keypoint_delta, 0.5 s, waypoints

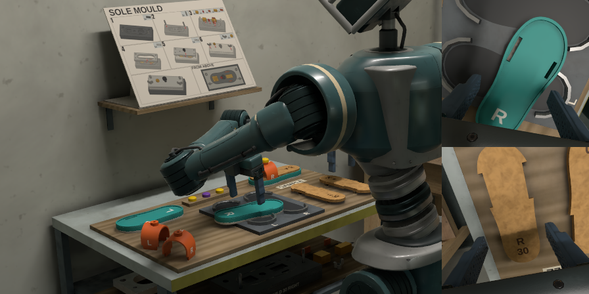R 331 583 2010, 0 100 -1, -77 -1 -64, 76. L 42 586 1769, 11 99 12, 71 1 -71, 88. Base. Camera 661, -1 25 97, 100 4 0

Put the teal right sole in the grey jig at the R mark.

L449503475531484498581484535
